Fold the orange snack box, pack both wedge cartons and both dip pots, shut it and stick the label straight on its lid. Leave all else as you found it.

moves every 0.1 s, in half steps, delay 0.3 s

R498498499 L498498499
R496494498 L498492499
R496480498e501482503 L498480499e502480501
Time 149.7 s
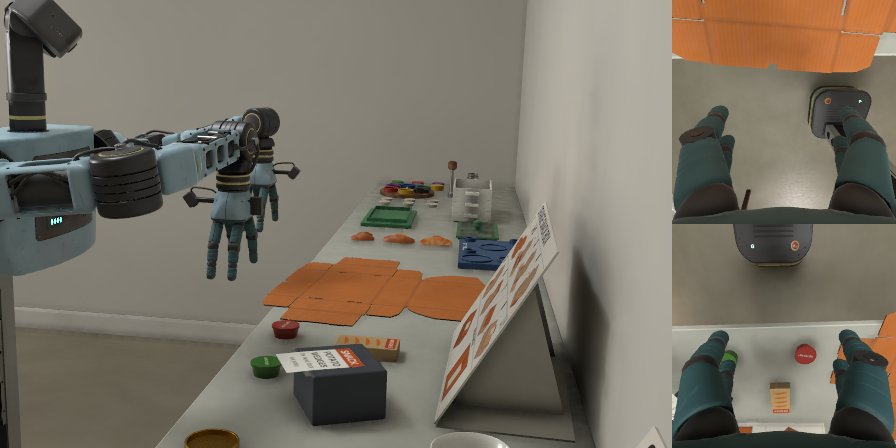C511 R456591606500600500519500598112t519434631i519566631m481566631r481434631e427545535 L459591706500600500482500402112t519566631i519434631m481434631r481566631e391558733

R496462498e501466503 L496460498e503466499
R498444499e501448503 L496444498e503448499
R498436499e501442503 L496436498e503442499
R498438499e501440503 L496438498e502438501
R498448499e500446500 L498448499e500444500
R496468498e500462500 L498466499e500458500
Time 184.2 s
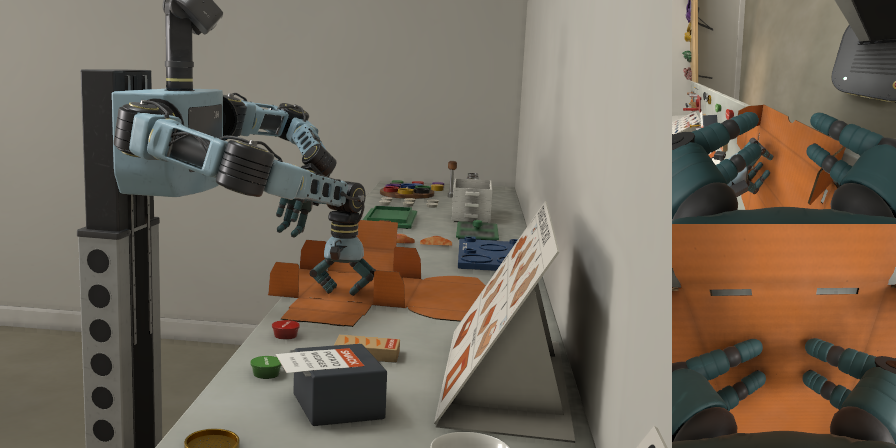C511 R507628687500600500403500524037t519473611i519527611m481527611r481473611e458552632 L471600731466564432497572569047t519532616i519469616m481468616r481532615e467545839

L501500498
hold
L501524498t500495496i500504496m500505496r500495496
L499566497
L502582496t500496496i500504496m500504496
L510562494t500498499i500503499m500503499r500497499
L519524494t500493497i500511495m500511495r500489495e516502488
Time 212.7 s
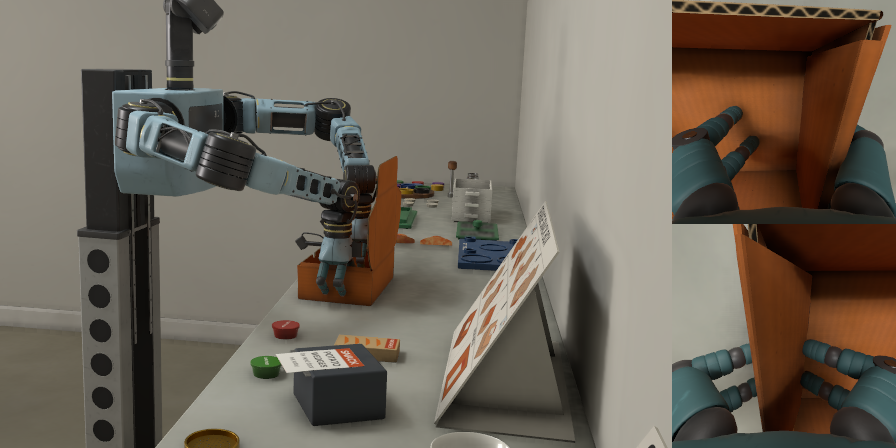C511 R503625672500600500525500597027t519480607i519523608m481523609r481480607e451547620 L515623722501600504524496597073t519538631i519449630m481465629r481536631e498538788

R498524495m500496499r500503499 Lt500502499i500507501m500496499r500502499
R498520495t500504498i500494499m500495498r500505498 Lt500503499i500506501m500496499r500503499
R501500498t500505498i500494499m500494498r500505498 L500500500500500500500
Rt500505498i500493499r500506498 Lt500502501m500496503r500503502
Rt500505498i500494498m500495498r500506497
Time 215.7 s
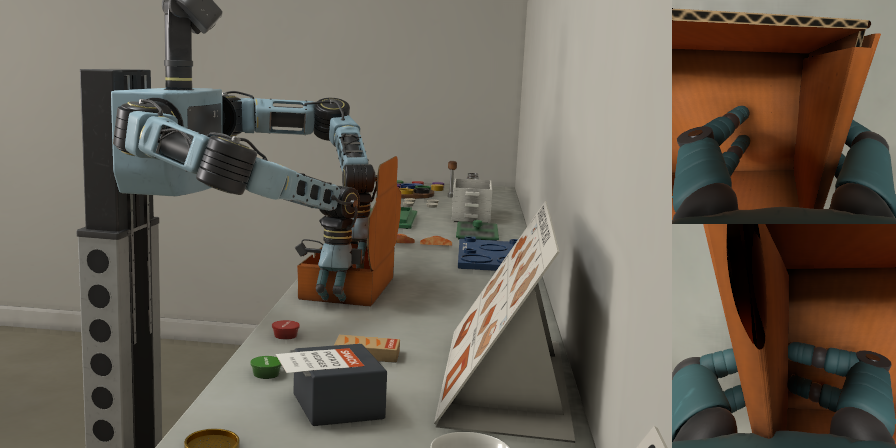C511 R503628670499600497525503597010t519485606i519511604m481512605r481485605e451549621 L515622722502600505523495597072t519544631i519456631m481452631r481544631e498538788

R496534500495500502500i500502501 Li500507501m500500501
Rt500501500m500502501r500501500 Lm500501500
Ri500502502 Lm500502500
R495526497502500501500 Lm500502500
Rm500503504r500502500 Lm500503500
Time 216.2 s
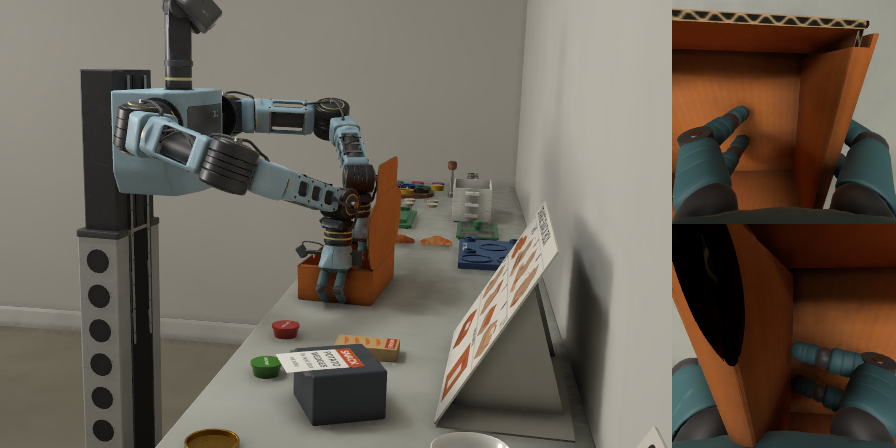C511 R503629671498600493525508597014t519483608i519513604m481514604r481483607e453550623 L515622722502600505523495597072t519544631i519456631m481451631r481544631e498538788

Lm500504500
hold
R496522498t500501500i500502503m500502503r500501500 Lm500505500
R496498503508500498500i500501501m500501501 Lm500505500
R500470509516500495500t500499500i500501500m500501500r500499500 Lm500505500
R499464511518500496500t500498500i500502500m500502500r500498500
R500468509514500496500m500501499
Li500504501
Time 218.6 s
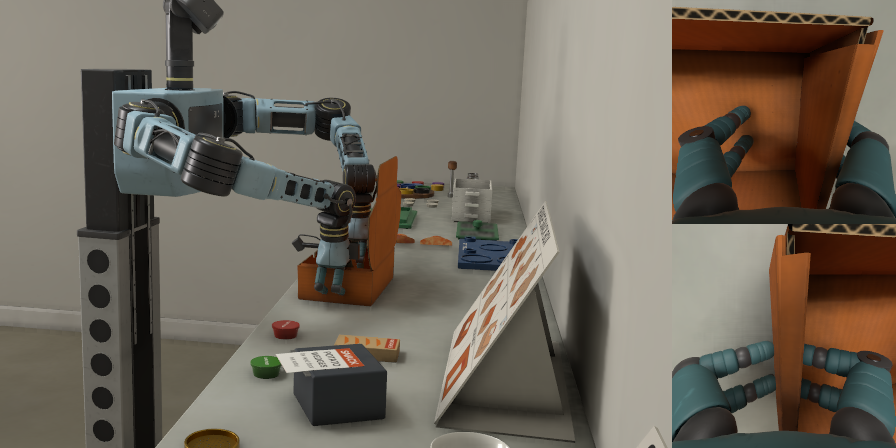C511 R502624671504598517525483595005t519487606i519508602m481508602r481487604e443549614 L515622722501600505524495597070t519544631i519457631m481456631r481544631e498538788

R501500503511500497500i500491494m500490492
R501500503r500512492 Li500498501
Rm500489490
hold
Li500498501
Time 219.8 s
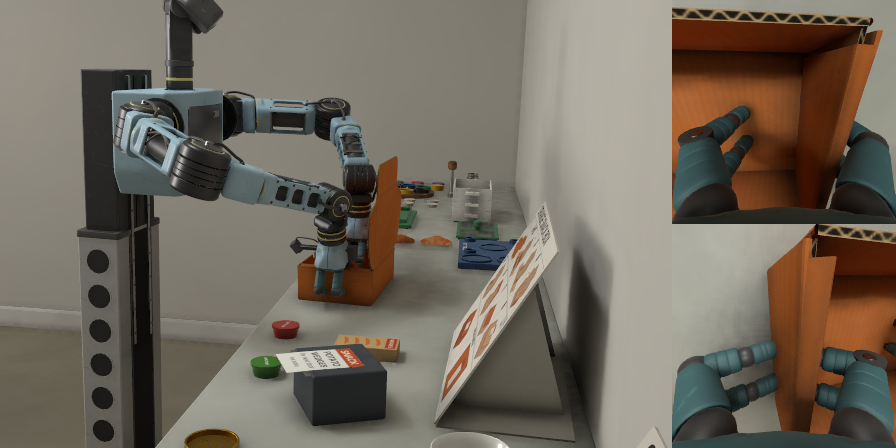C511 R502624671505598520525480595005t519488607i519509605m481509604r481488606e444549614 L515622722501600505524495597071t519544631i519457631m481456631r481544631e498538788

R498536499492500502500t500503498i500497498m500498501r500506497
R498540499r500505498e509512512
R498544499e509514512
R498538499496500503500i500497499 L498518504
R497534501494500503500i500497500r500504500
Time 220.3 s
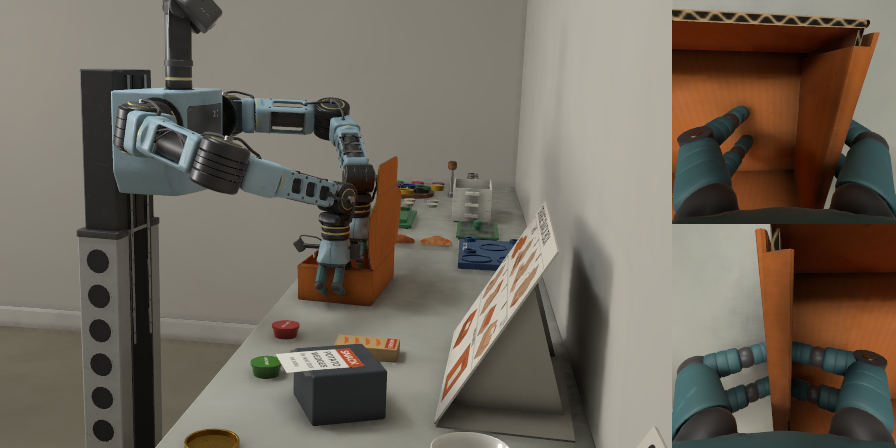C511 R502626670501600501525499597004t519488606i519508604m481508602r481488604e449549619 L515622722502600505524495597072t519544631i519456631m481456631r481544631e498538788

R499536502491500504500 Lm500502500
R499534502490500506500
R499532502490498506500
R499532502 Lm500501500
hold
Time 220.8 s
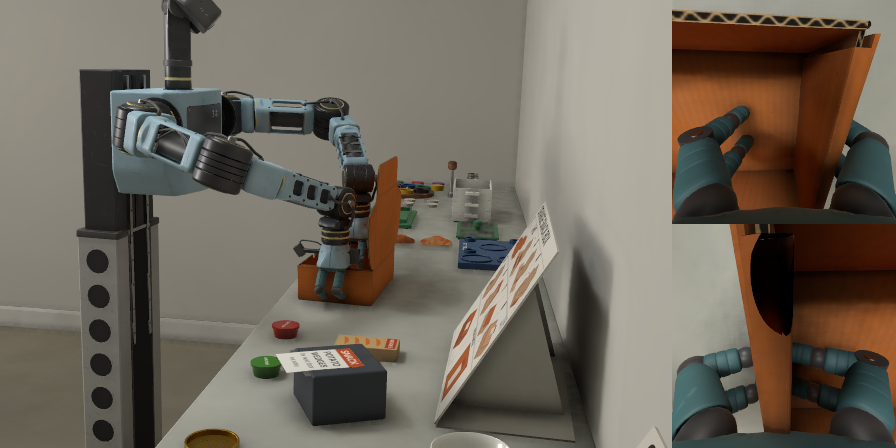C511 R502628670500600497526502597004t519488606i519508603m481509603r481488603e451549621 L515622722502600505523495597071t519544631i519456631m481457631r481544631e498538788

R499532502 Li500497501
hold
hold
Lm500501500
R499532502494500503500 Lm500501500
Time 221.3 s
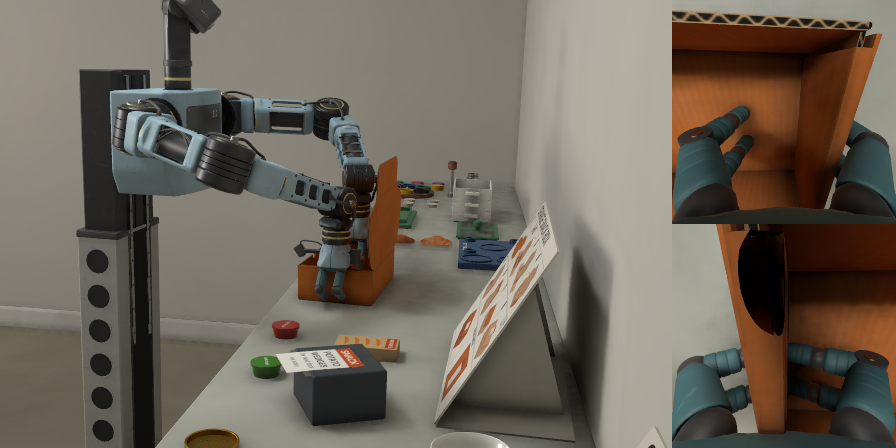C511 R502628670500600496525504597004t519488606i519508603m481508603r481488604e451549622 L515622722502600505523495597071t519544631i519456631m481457631r481544631e498538788

Lm500500499
Li500496501m500499500
hold
hold
R499530502 L498516504
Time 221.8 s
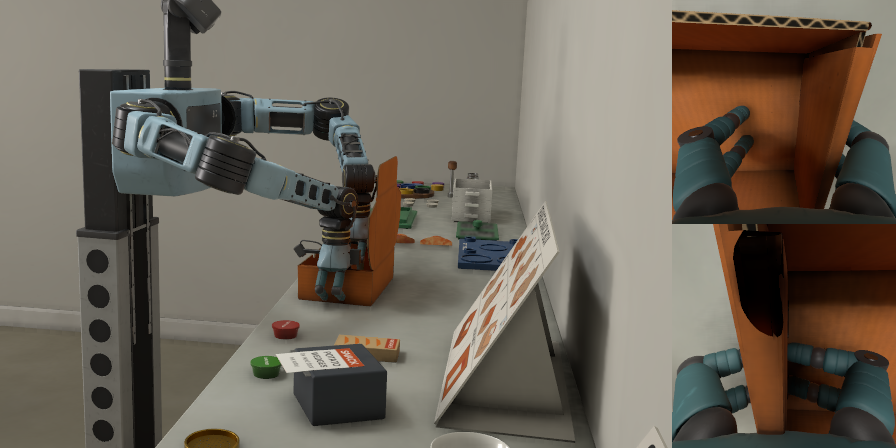C511 R502628670500600495525505597004t519488606i519508603m481508603r481488604e452549622 L515622722502600505523495597072t519544631i519456631m481457631r481544631e498538788

R499522502t500501499i500499500m500499500r500502499 L498512504
R499516502t500499500i500501500m500501500r500499500 L498508504
R499514502t500498500i500502500m500502500r500498500 L498500504
R499506502496500503500t500496500i500504500m500504500r500496500 L497490501
R499466502t500490501i500512503m500512503r500490503 L497468501i500498500
R499420502t500489502i500515505m500514505r500488505 L497444501i500500499
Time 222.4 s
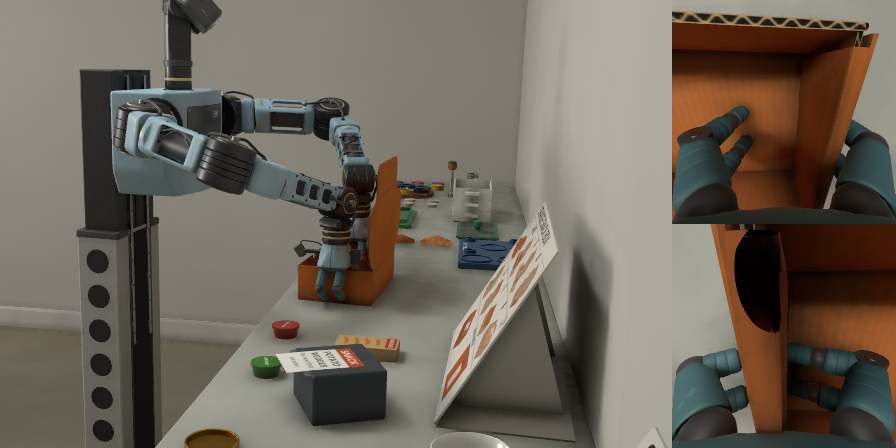C511 R502628670499600495525505597006t519487606i519509603m481509603r481487604e452549622 L515622723501600506523494597072t519544631i519455631m481456631r481544631e498538788

R497378501t500493502i500512505m500512505r500492504e494444485 L497426501i500502499
R494358499t500496503i500508505m500508505r500495504e493434485 L496420503i500503499
R490354490500506500500t500490510i500514512m500514512r500487512e487436482 L495420504i500502500
R487362474502512501500i500513511m500514511r500487511e476442478 L497424505
R474386443502520501500t500489508i500511509 L498428512499500502500e493466521
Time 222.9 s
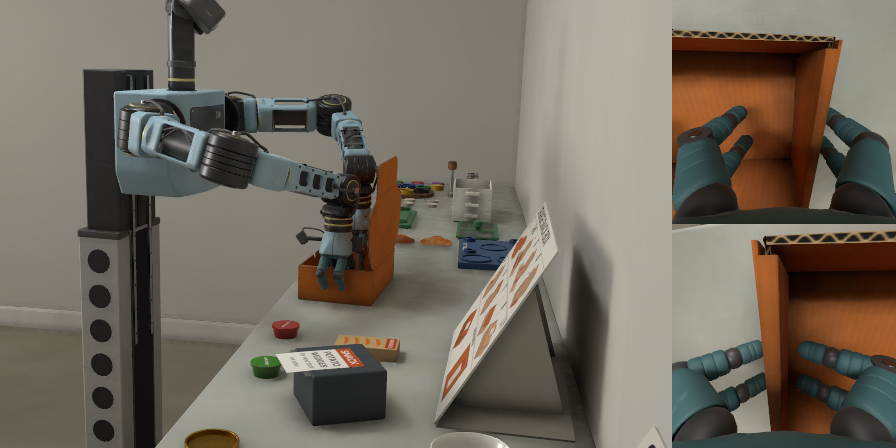C511 R502616670499600494525507597031t519476608i519523608m481522607r481476608e451542620 L515613723502600508524492597073t519544631i519454631m481456631r481544631e498533790

R461416413503524499500m500506504 L498430520497500501500e491468529
R449448388503526499500 L499434531e489470537
R442474373504526497500 L498442542497500501500e487476545
R439492366504526500500 L498454554496502503500e484484555
R440498364504528500500 L499466564
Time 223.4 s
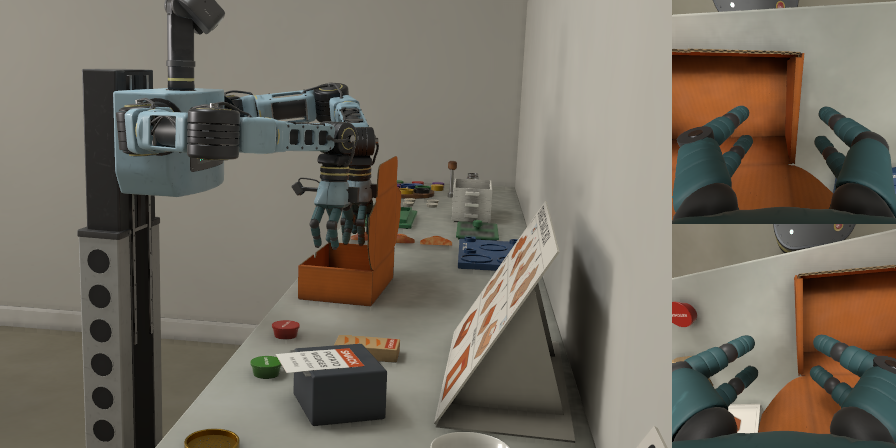C511 R498592660499600495535505593057t519463619i519537619m481537619r481463619e440533610 L515598725502600507524493597072t519544631i519456631m481456631r481544631e496525795

R440502364504528500500 L499480572496502503500
R441508365503528499500 L499488577
R442528373503528499500 L498494579497500501500
R448554387503526499500 L497496580497500501500
R463586421502520501500 L498498579497500501500
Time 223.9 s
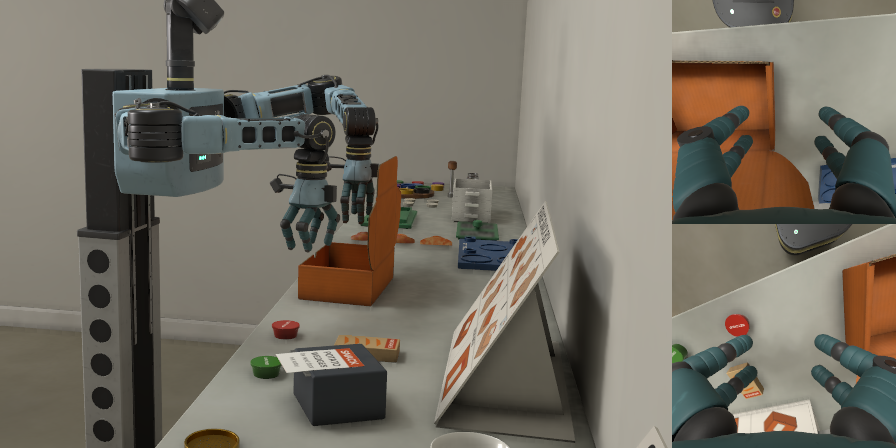C511 R487590633500600499552501585058t519463619i519537620m481537619r481463619e416535600 L515590736501600504525496597072t519544631i519456631m481456631r481544631e491523808

R478602456500514500500 L499500572497500501500
R491586484 L500500555
R496556495 L500500534499500502500
hold
hold
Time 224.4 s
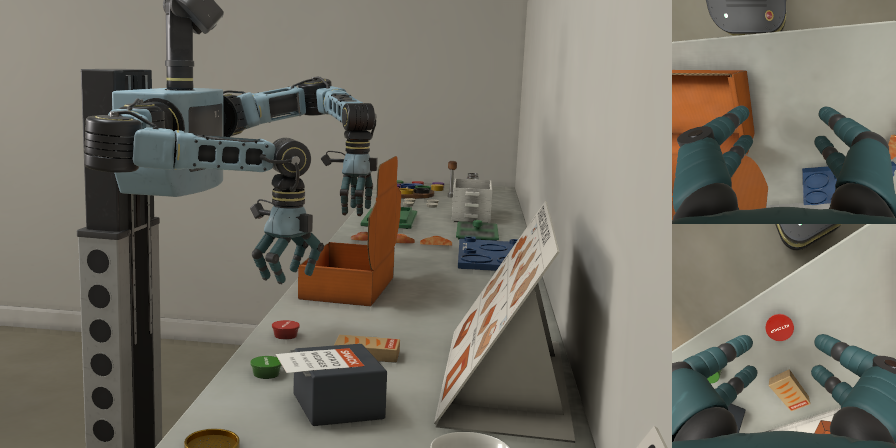C511 R480604615500600501564499577058t519463619i519537620m481537619r481463619e406539599 L515589752501600501525499597072t519544631i519456631m481456631r481544631e484526822

hold
hold
hold
hold
hold
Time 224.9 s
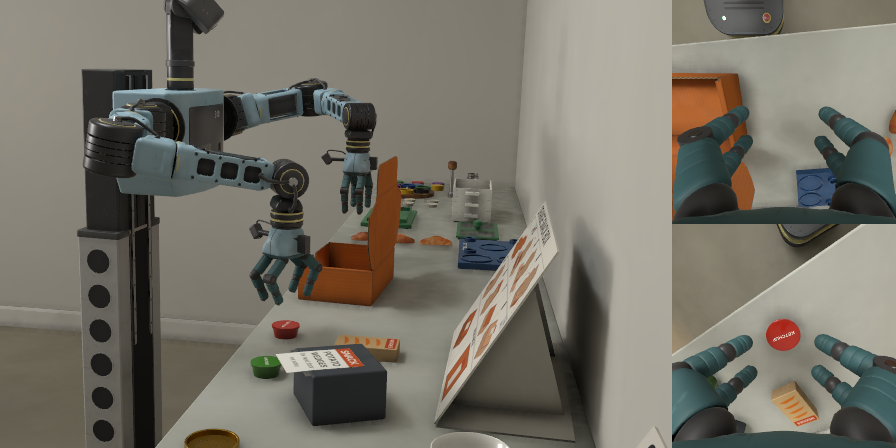C511 R479608615500600501565500576058t519463619i519537620m481537619r481463619e406539599 L515589754500600501525499597072t519544631i519456631m481456631r481544631e483526823

R498498504 L496500503
hold
hold
R496500503
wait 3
R498526499
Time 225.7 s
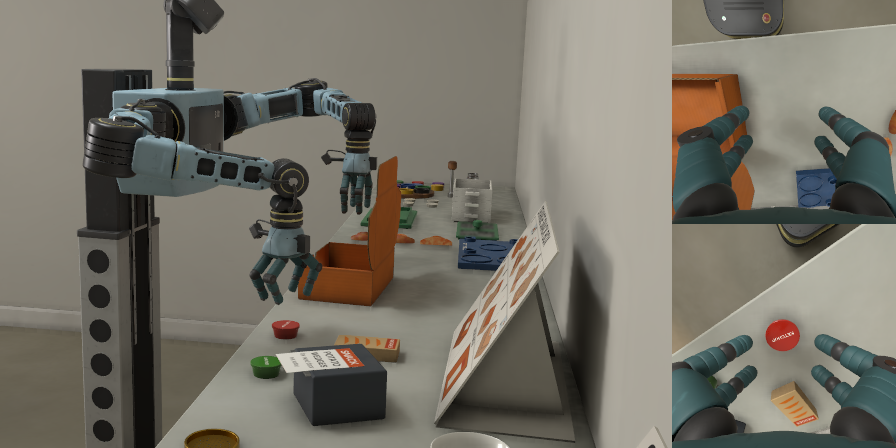C511 R479608615500600501565500576058t519463619i519537620m481537619r481463619e405539599 L514589755500600501525499597072t519544631i519456631m481456631r481544631e483526824

R499554497498502499500
R499574497
R498576499
R497566501e520508502
R497552501t500508494i500491493m500491493r500509493 Le500494500
R497532501t500512490i500488490m500488490r500512490
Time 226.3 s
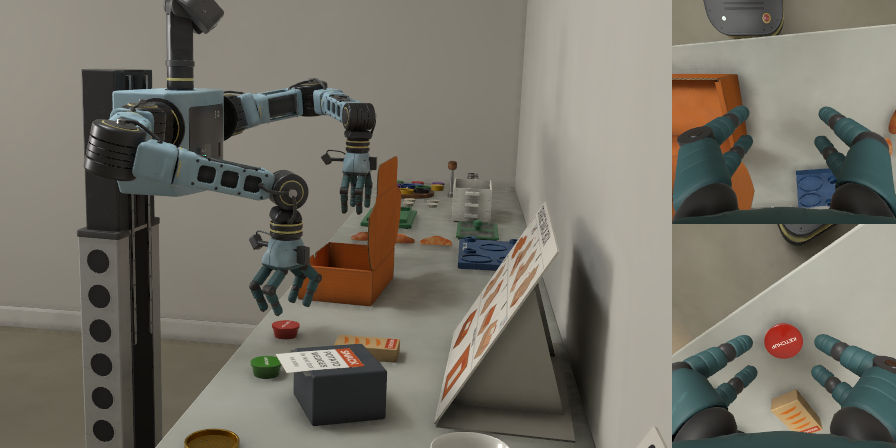C511 R479617614500600500565500576058t519463619i519537620m481537619r481463619e407542599 L514589755500600501525499597072t519544631i519456631m481456631r481544631e483526824

R497520501t500512491m500489491r500511491
R497512501t500509494i500491494m500491494r500509494
R499508502t500510498i500491497m500501501r500499501
R499508502t500501500i500498500m500498500r500502500
R499510502t500501499i500496499m500494498r500505498
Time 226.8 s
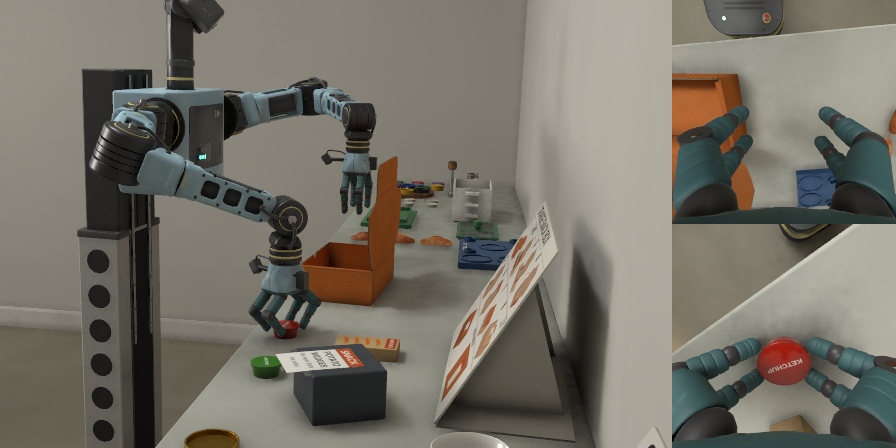C511 R479626614500600500565500576036t519474610i519527611m481527611r481473611e410542599 L514589755500600501525499597072t519544631i519456631m481456631r481544631e483526824

R500510500t500501499i500494498m500490496r500510496 L499500502
Ri500496498m500492497r500507497
Rt500502498i500497497m500495497r500505497
Rt500502498
hold
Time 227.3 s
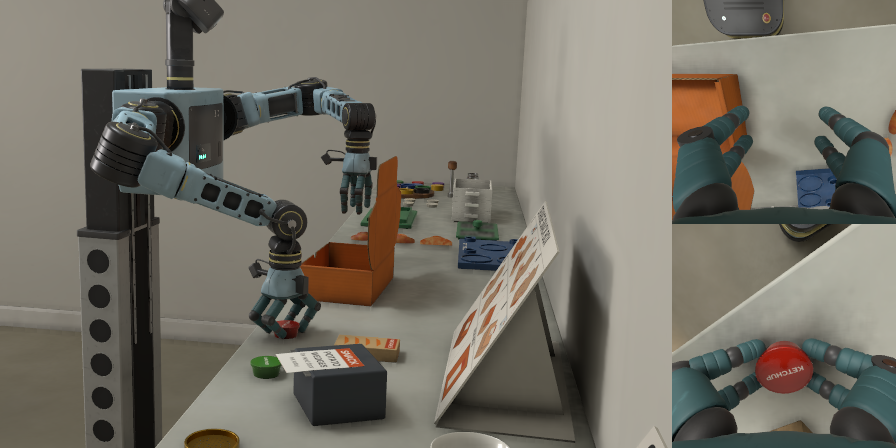C511 R479628614500600500565500576029t519477609i519522610m481524610r481476610e410542599 L515589755500600501525499597072t519544631i519456631m481456631r481544631e483526824

hold
R497500501
Ri500498500
R497474501
R499430502m500495497r500505497
R499386502i500498499
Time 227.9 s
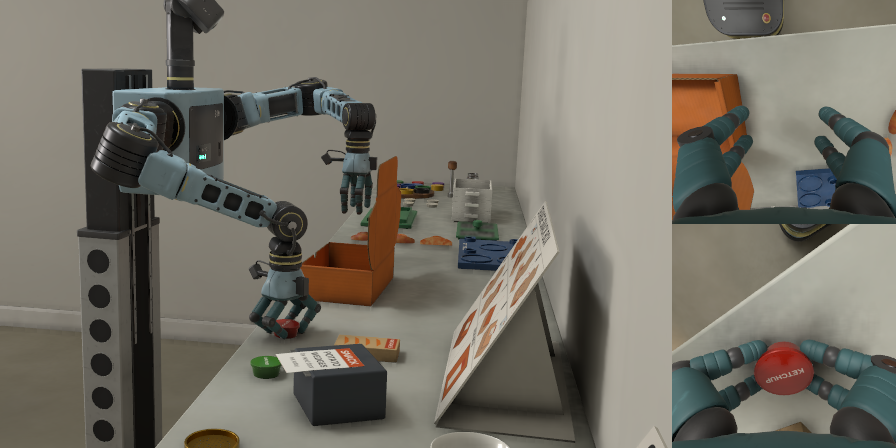C511 R479628614500600500565500576027t519478608i519522608m481523610r481477609e410542599 L514589755500600501525499597072t519544631i519456631m481456631r481544631e483526824

R499364502i500497499
R501356510500498500500t500502499i500497498m500494497r500506497
R506358522499492502500
R517376548501488503500
R528406582501484503500
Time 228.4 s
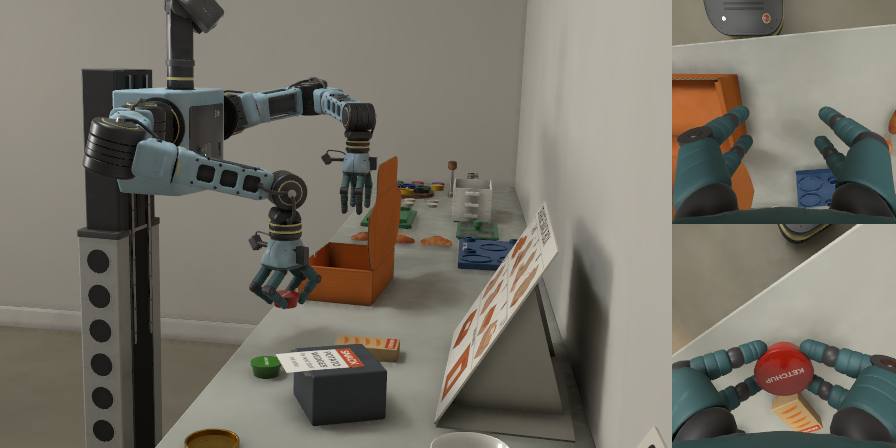C511 R479608615501600500565499576027t519478608i519521609m481523609r481477609e405539599 L514589755500600501525499597072t519544631i519456631m481456631r481544631e483526824

R540440611501482503500
R546468628500482500500e595486518
R549486636500482500500e603484524
R548496638500482500500e609484534
R548498638502480501500
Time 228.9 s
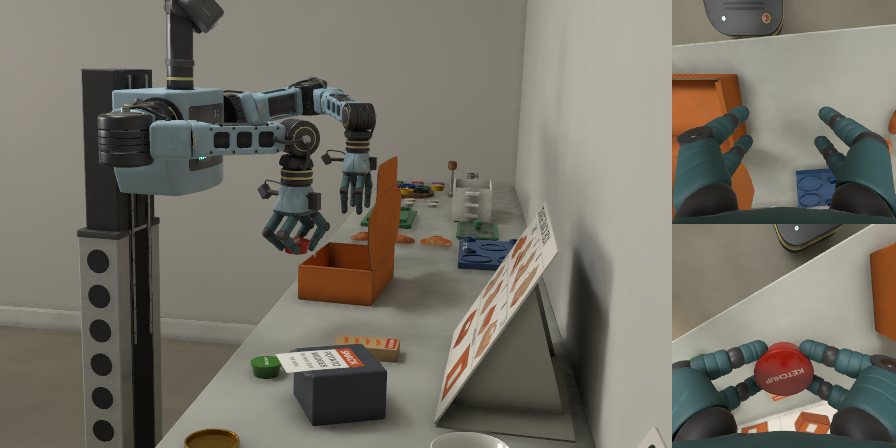C511 R485590631500600500557500582026t519479608i519521608m481523609r481477609e415535600 L514589755500600501525499597072t519544631i519456631m481456631r481544631e483526824

R548500638503480499500
R550498639503482499500i500498499
R550500639501482498500
R550500639501482498500e605496583
R548500638501482498500e597494589
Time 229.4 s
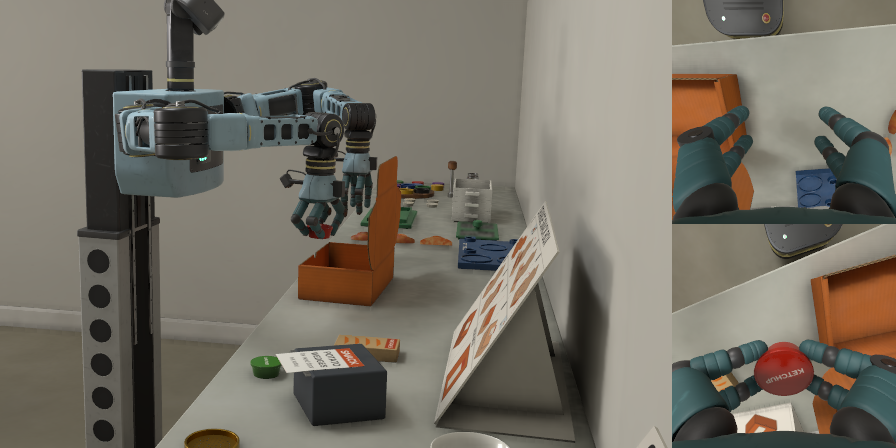C511 R495589659499600500546501589026t519479608i519521608m481523609r481477609e437533609 L514589755500600501525499597072t519544631i519456631m481456631r481544631e483526824

R548502638503480499500e589494596
R548508638503480499500
R542530619503482499500
R531562590501484498500
R519572553502488496500m500494497
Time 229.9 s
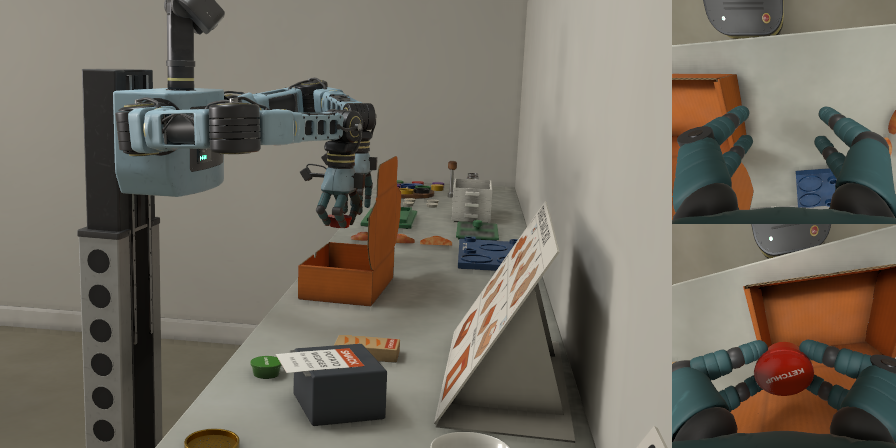C511 R505590687499600499533501594027t519479608i519521608m481523609r481477609e457532628 L514589755500600501525499597072t519544631i519456631m481456631r481544631e483526824

R508558527502492496500
R503532511
R501514503501498498500
hold
hold
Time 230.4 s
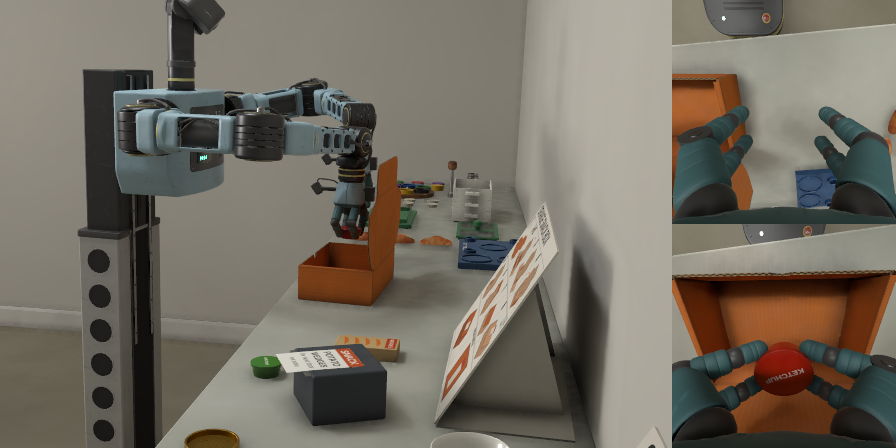C511 R510600699499600500526500597027t519479608i519521608m481523609r481477609e464537639 L515589755500600501525499597072t519544631i519456631m481456631r481544631e483526824

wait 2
Ri500498500
R496498498
R496498495
hold
Ri500497499
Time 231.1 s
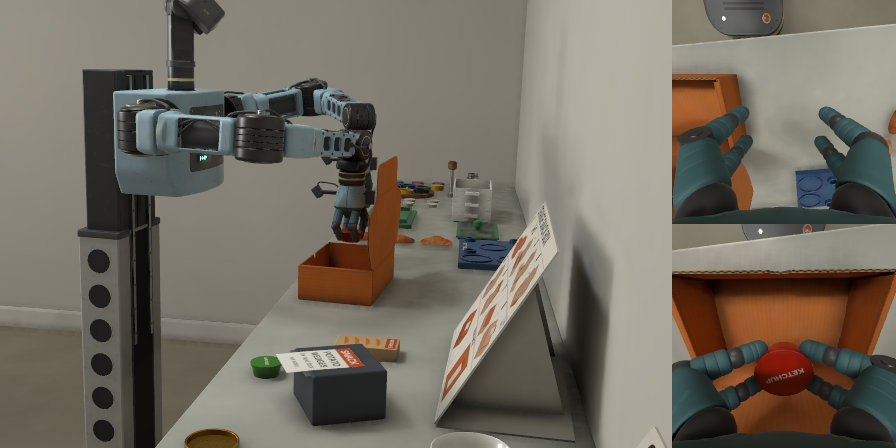C511 R510601700500600500525500597027t519479608i519521609m481523609r481477609e464538639 L514589755500600501525499597072t519544631i519456631m481456631r481544631e483526824

Rt500501500
hold
hold
R516526491
R531554485
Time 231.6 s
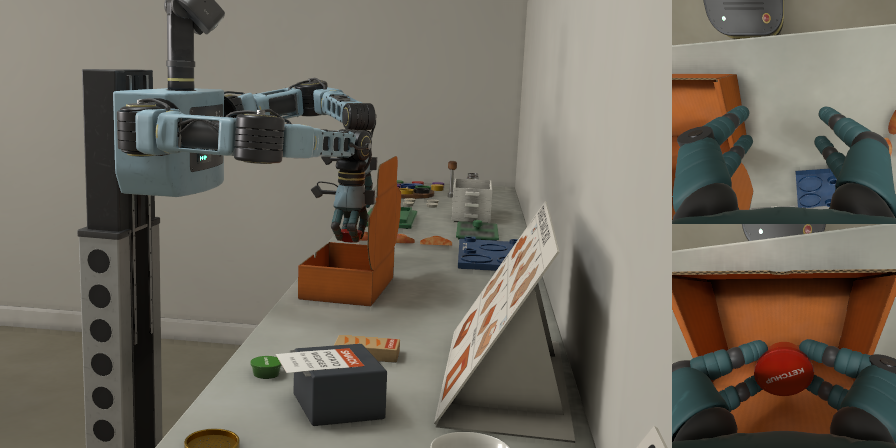C511 R510601699500600500525500597027t519478608i519521609m481523609r481477609e464538638 L515589755500600501525499597072t519544631i519456631m481456631r481544631e483526824

R535582482
R527594488e506542522
R515594493
R505586498
R500568500t500502499
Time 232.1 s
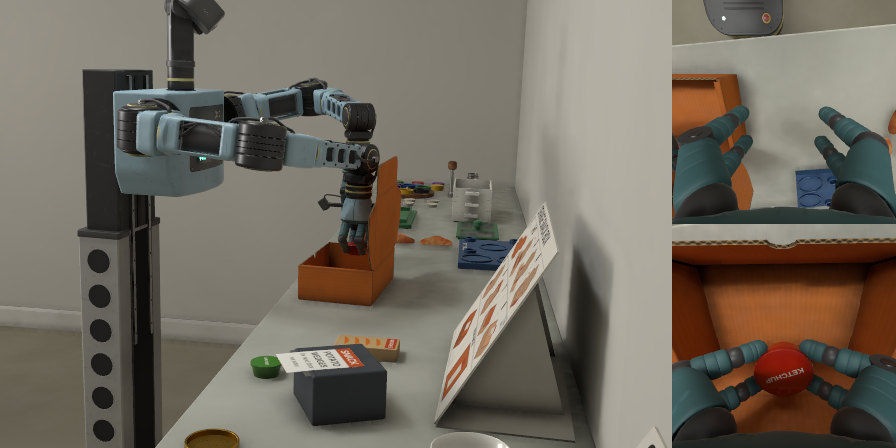C511 R515612697499600500525500597027t519478608i519521609m481523609r481477609e465543641 L515589755500600501525499597072t519544631i519456631m481456631r481544631e483526824

R498550499
R496532498
R496520498t500501499i500498499m500496497r500504498
Rt500501500i500499500m500498499r500501499
Rt500499500i500501500m500501500r500499500
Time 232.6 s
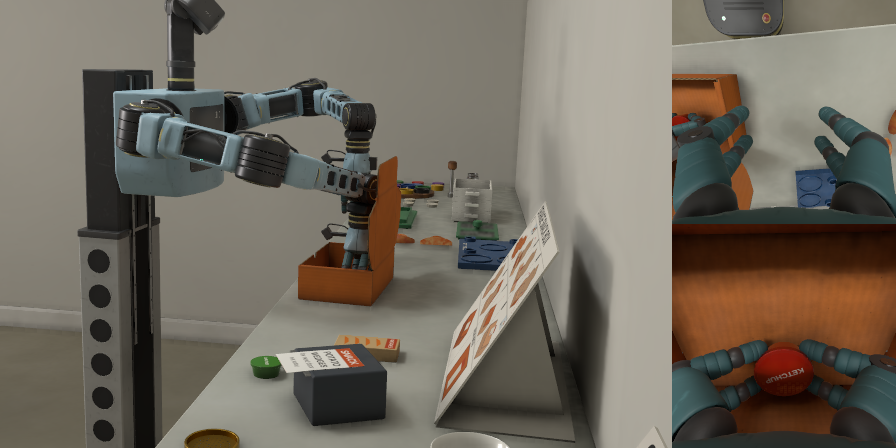C511 R516626697500600500525500597026t519479608i519521609m481523609r481477609e465550644 L515589755500600501525499597072t519544631i519456631m481456631r481544631e483526824

Rt500497501i500503500m500502501r500498501
Rt500496502i500504501m500503502r500497502
Rt500491506i500510506m500508506r500491507
Ri500511507m500509506r500490508
Rt500495504i500507505m500505504r500495504
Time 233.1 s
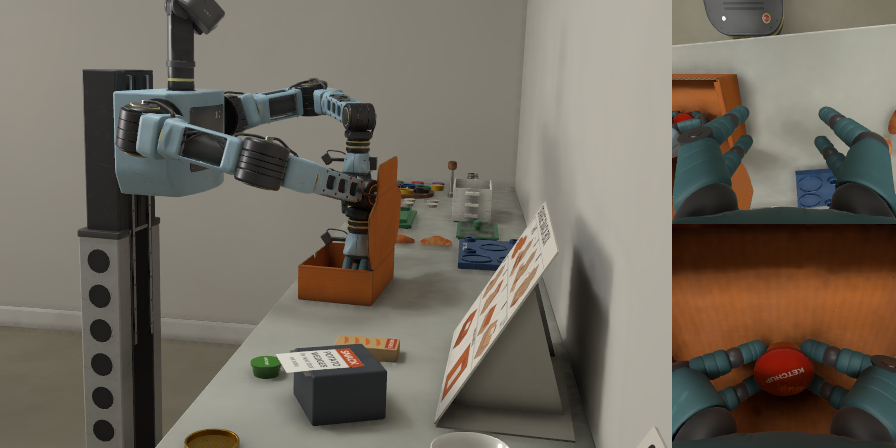C511 R516627697500600500525500597031t519476609i519523609m481525610r481475610e465550644 L515589755500600501525499597072t519544631i519456631m481456631r481544631e483526824

Ri500502501
R498498499
R498492499
R498484499
R498478499r500501500
Rm500499500
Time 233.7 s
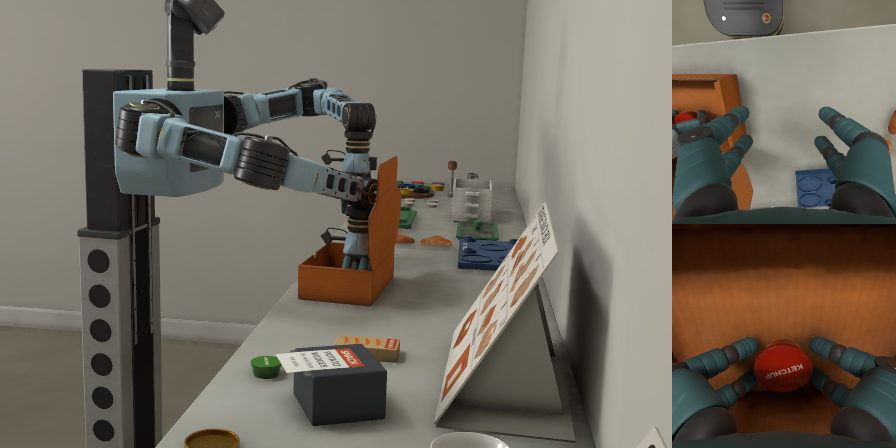C511 R516626697500600500525500597045t519469615i519531615m481531615r481469615e465550644 L515589755500600501525499597072t519544631i519456631m481456631r481544631e483526824

R496490498
hold
hold
Rm500500499
hold
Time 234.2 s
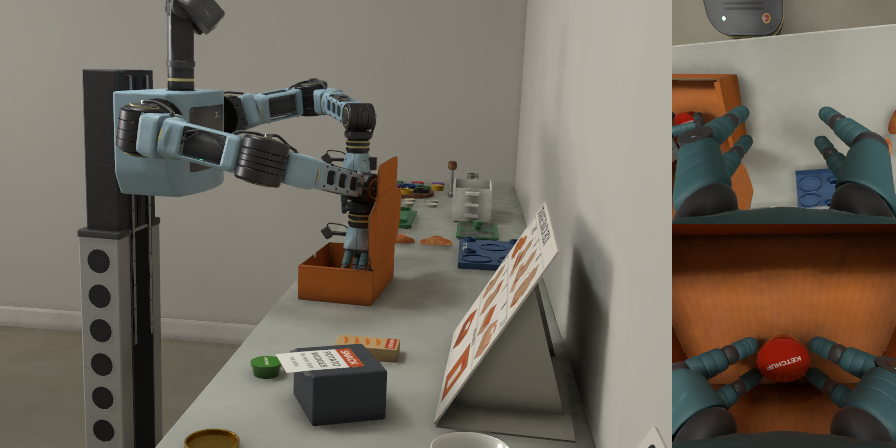C511 R516624697500600500525500597045t519469615i519531614m481531615r481469615e465549643 L515589755500600501525499597072t519544631i519456631m481456631r481544631e483526824

R498474499
R498430499e502462492
R496386498t500493505i500507505m500507505r500493505
R496362495500502500500
R489362483500510500500t500495504r500494504
R478370461500524500500
R464396428500534500500e465448435
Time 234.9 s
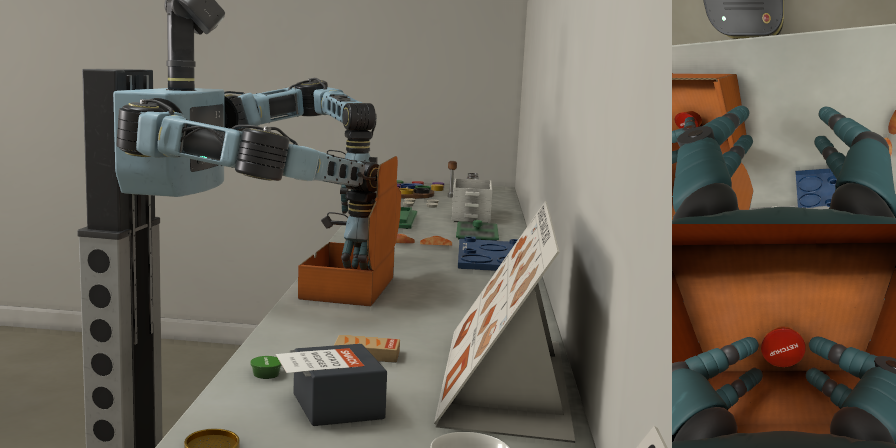C511 R516612697500600500525500597051t519466617i519533616m481533616r481467617e465542641 L515589755500600501525499597072t519544631i519456631m481456631r481544631e483526824

R450430400499540502500
R438464380501542503500
R435484369501544503500
R432494365499544502500
R432498365499544502500
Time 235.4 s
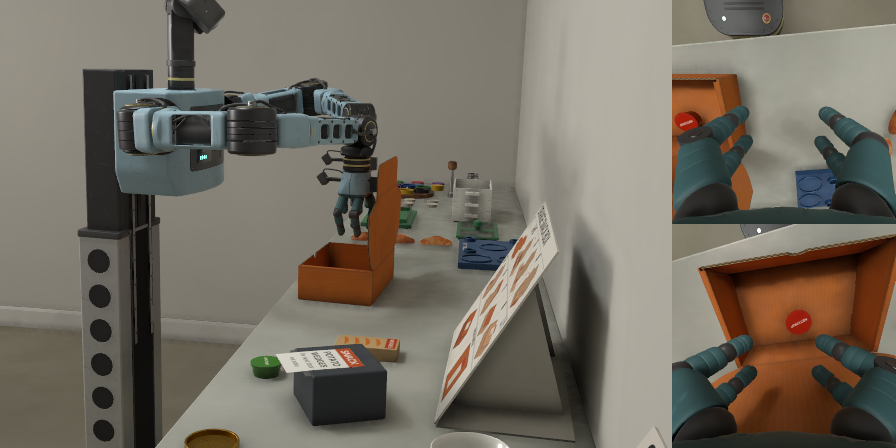C511 R511590685501600500543500590059t519463619i519538619m481538619r481463620e456532626 L515589755500600501525499597072t519544631i519456631m481456631r481544631e483526824

R431500367499544502500e395504422
R433502368499542502500e390504431
R434502366499542502500e388504441
R432502365499542502500e389506453
R432502365499544502500e389508462
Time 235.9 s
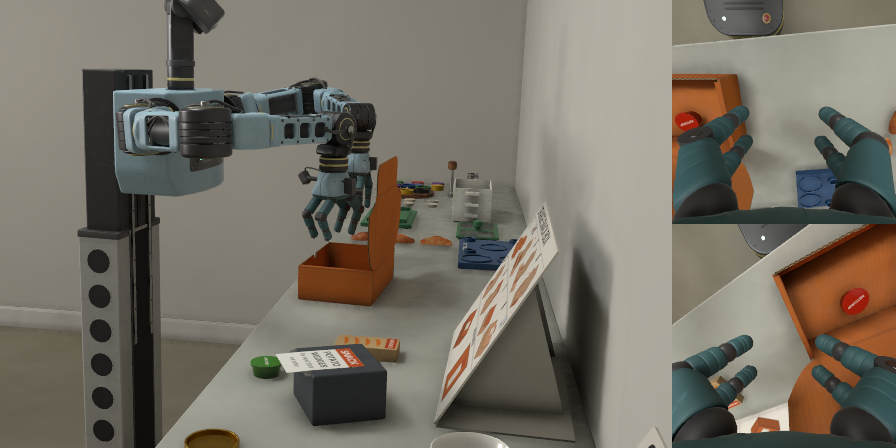C511 R498589658501600501568499573059t519463619i519538619m481538619r481463620e436533608 L514589755500600501525499597072t519544631i519456631m481456631r481544631e483526824

R432500365499544502500e390506472
R437500365499544502500
R443500362499544502500
R451502360499544502500
R462500356499544502500
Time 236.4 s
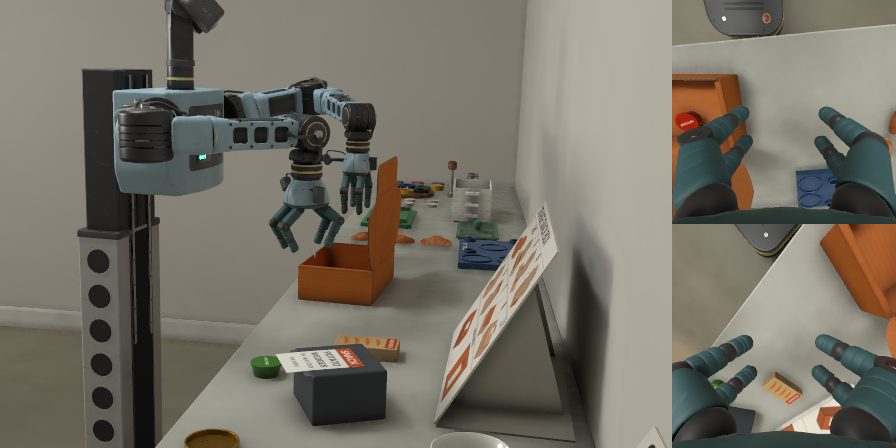C511 R485589631501600501586499550059t519463619i519538619m481538619r481463620e412534599 L514589755500600501525499597072t519544631i519456631m481456631r481544631e483526824

R469500356499544502500
R478500353497542501500
R480502353497542501500
R483502352497542501500
R484516359497544501500
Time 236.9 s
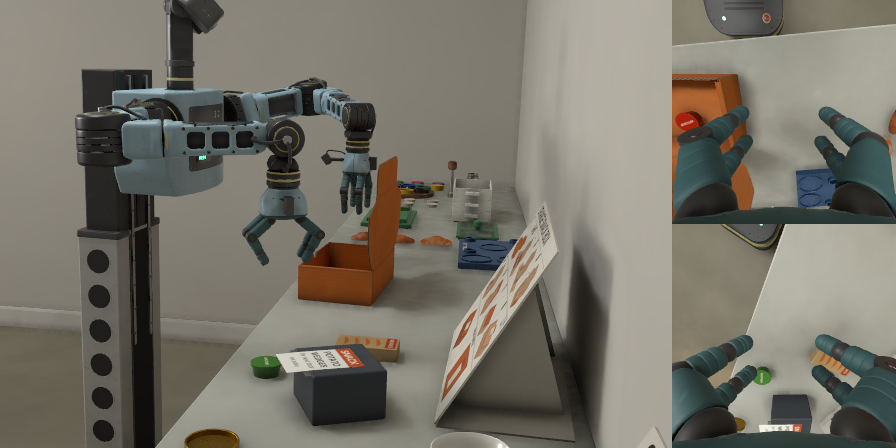C511 R477589602500600501598499522059t519463619i519538619m481538619r481463620e400536598 L514589755500600501525499597072t519544631i519456631m481456631r481544631e483526824

R486538367497544501500
R489568396497538501500
R491596433497528501500
R494596469496516500500
R497572489496508498500
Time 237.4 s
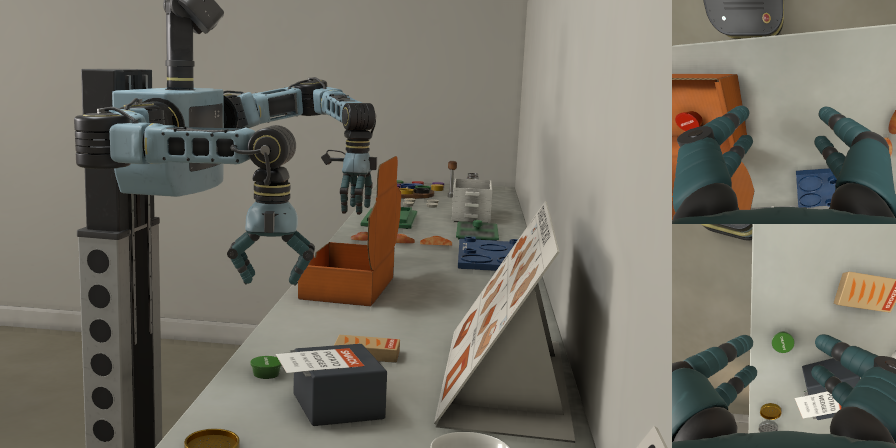C511 R475593573500600502600500492059t519463619i519538619m481538619r481463620e404537598 L514589755500600501525499597072t519544631i519456631m481456631r481544631e483526824

R496540498
R497516501498502499500
hold
hold
hold
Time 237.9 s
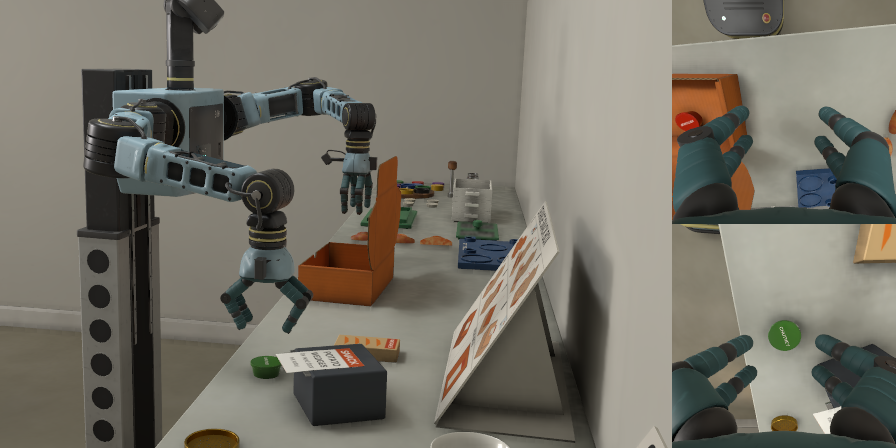C511 R475608567500600501598500482059t519463619i519538619m481538619r481463620e406540599 L514589755500600501525499597072t519544631i519456631m481456631r481544631e483526824

hold
hold
R498496504
hold
R500496504
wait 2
R498528499e512502500
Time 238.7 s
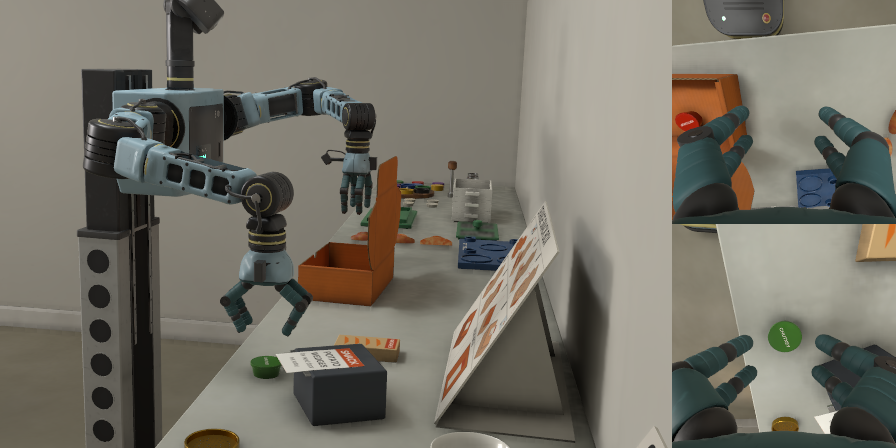C511 R475608567500600500598500482059t519463619i519538619m481538619r481463620e406540599 L514589755500600501525499597072t519544631i519456631m481456631r481544631e483526824

R498558495e520506502
R498578492
R500578496
R498564499
R499550502t500508494i500491493m500491493r500509493
R496532503t500512490i500487490m500487490r500512490
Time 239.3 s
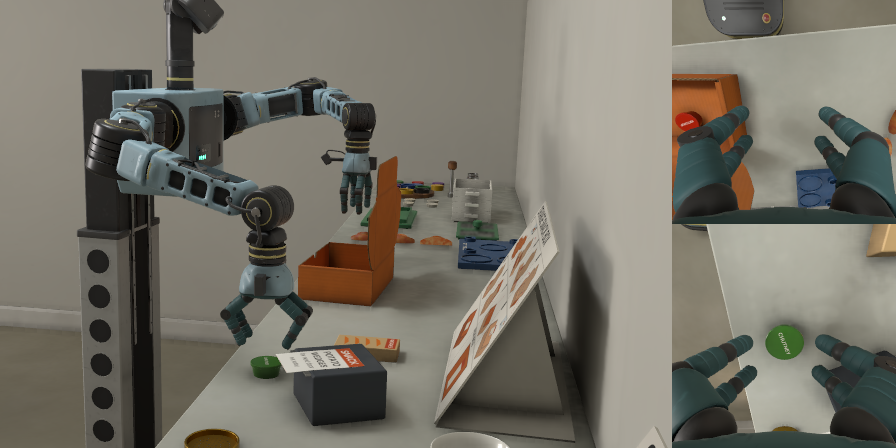C511 R475617567500600500598500482059t519463619i519538619m481538619r481463620e409541599 L514589755500600501525499597072t519544631i519456631m481456631r481544631e483526824

R498520504t500511491
R499510502t500509494i500490494m500490494r500509494
R499508502t500499500i500491497m500501501r500499501
R499508502t500501500i500498500m500498500r500502500
R497508501t500502499i500497499m500495498r500506498
